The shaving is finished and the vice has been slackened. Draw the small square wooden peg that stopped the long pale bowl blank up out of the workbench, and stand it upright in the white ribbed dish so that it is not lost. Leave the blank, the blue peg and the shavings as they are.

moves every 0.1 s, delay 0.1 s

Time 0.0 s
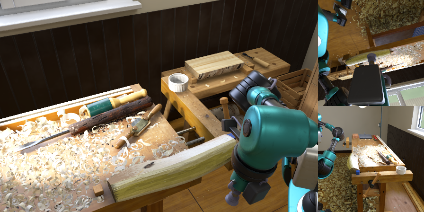C538 R532611329486599505411490455040e556596391

hold
R494501502499502500500
R474507509495507502500
R443518523489516504500e489516523
R416531541486523507500e487524535
R403545559487526510500e485534541
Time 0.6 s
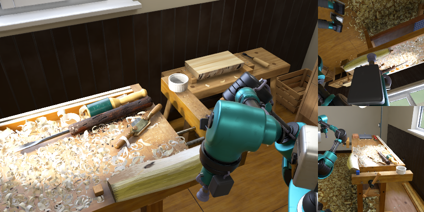C538 R515617337482598497406482472040e553600396

R409555570491525511500e488537541
R429553567495520509500e493534535
R458537548499513507500e497522523
R482518522500506504500e500509511
R496505506
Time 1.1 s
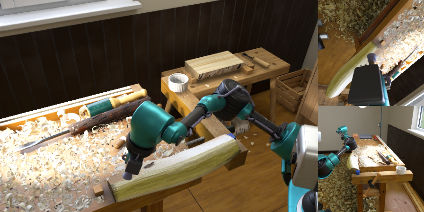C538 R478641367467594494406467509040e547617415

hold
R500500500
R499500500
R492500505501499501500
R482502513503498502500
R473505519504498502500
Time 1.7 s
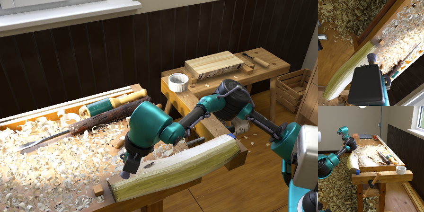C538 R475641369465594495406465508040e547618414

R468507523504497502500
R468516524503497501500
R470526523503497499500
R476534517503498496500
R482538511502499494500
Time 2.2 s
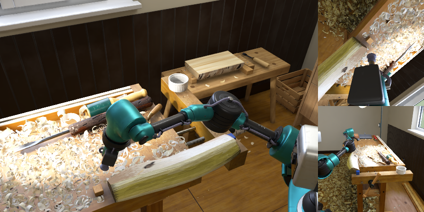C538 R459650381466594499406466501040e540626406

R488536506501499494500e490515480
R492532503501499495500
R495524501500500496500
R497518500500500496500
R499510500
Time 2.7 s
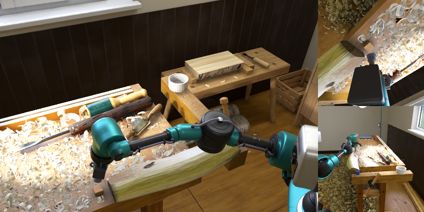C538 R454667384476597500403476499040e536634396

hold
hold
R500500500
hold
R500500500500500500460
R499504500500500499500
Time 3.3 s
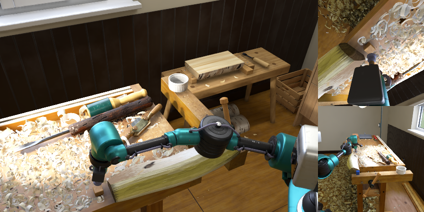C538 R454669384477597500403477499040e536635396

R499509500500500498500
R498511499500500497500
R499510500
R500509499500500499500
R500508502500500499500
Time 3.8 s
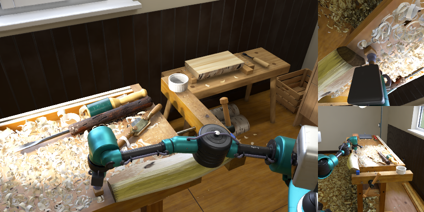C538 R453674384480598500402480499000e534638391

R499508499
R500506499
R500504500
hold
hold
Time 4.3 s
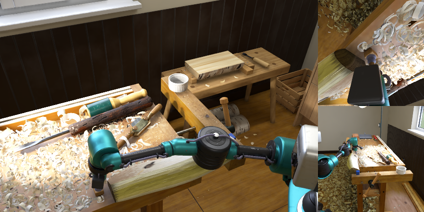C538 R453676384481598500402481499000e534639390

hold
R500498500
R500495500
R500489500e499496487
R500484500e502494486
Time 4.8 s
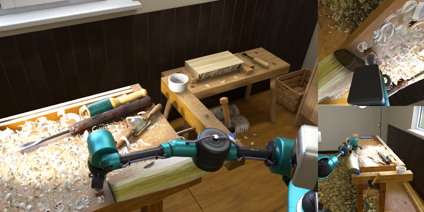C538 R453675384482598500402482499000e534639386

R500483500501500502500e501492493
R500481501e501491498
R500481501500500502500e501492500
R500483501e501493504
R501484501e501494503
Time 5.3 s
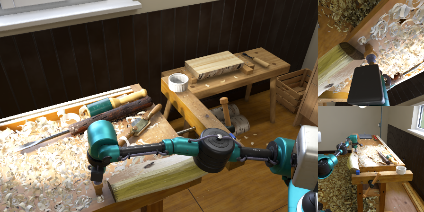C538 R454666384480598500402480499000e535635385

R502484501500500501500
R502485501
R501485501500500501500
R501484501500500502500e501490503
R501481500500500502500e504490505
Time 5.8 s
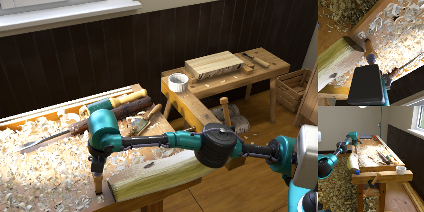C538 R455658384478598500402478499000e535632385

R504477502500500503500e503489522
R506474505500500504500e506486533
R511469512500501504500
R515465518500503505500
R520474531500506504500
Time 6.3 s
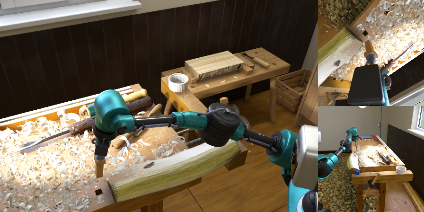C538 R458644388472596501404472500000e539624397

R524485543500509503500
R525492548500510502500
R525494548500511502500e525499544
R524495548500511502500e526499538
R524495549500511502500e526501534
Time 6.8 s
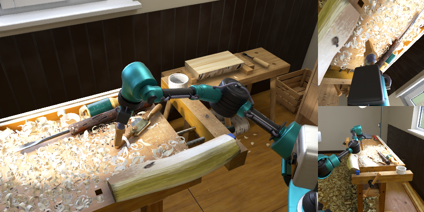C538 R473636414466594508408465519000e553622428

R525497549500511501500e525502530
R525498549500511500500e524503526
R524500548500511499500e523504522
R524500549499512499500e523504520
R525501549499512499500e522504518
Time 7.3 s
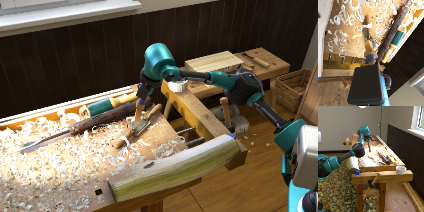C538 R485635438468594514414465537000e564623440

R525501548500511499500e519503515
R524501548500511499500e518504513
R524501549500512499500e517504511
R525501549500512500500e517502510
R525501548500512500500
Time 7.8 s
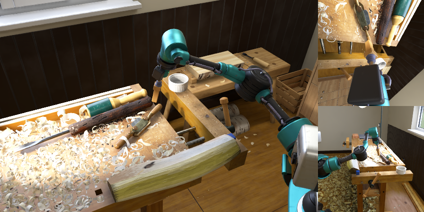C538 R500636468474594519425467557000e577625449

R525502548501512500500
R524505549502512500500
R524506549502512500500
R525506548501511501500
R524507546502511501500
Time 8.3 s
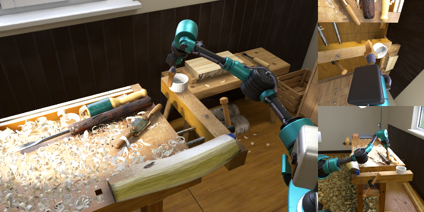C538 R514638495478594526439466572000e582628452

R522508543502510501500
R518510537501507500500
R514511529499505499500
R509510520
R505508513499501499500
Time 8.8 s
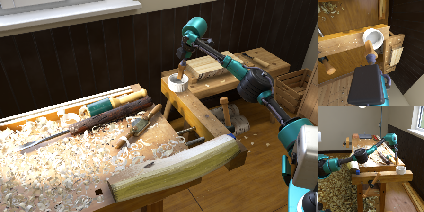C538 R523643512482594528448467579000e578628451

R503505507
hold
hold
hold
hold
hold
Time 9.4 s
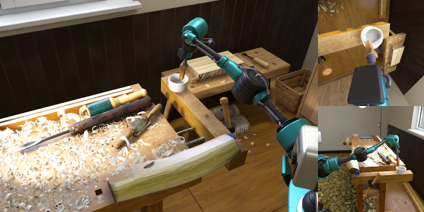C538 R524645515483595527448468579000e573628448

R500504504500505502500
R500509507500511504500
R500511507499514504500
R500511505498514504500e500503502
R499512502498514503500
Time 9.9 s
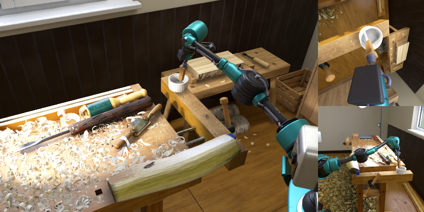C538 R524650517483594529466467588000e573630449

R500513502498515502500
R500513501497513501500
R499512500497511501500
R500511500498507500500
R500509500499503500500
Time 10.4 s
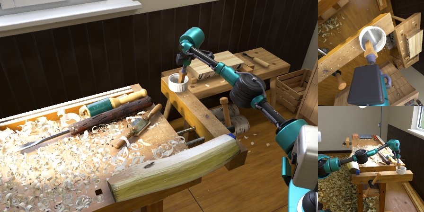C538 R524656518487595528487471595000e571633449

R500507500
R500505501500501500500
hold
hold
hold
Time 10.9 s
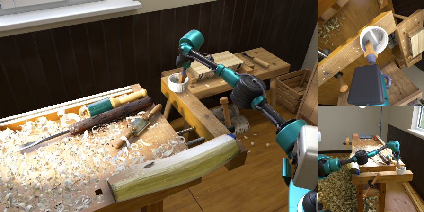C538 R524658518487595527489471595000e573634449

R500502501500500500530
hold
hold
hold
hold
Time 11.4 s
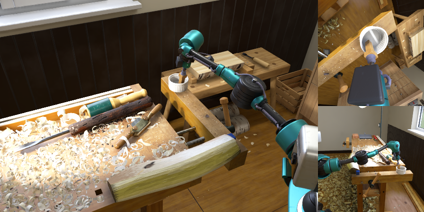C538 R524658518487595527489471595040e573634449

R500501500
hold
hold
hold
R499500502
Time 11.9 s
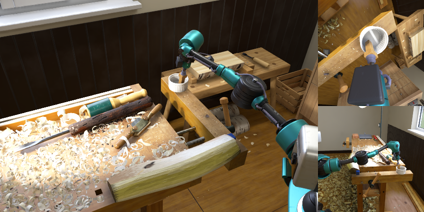C538 R524659518488595527489471595040e573634450

R498500503501499501500
R497500502502499501500
R499500504502500501500
R498500504502500501500
R497500503502500501500
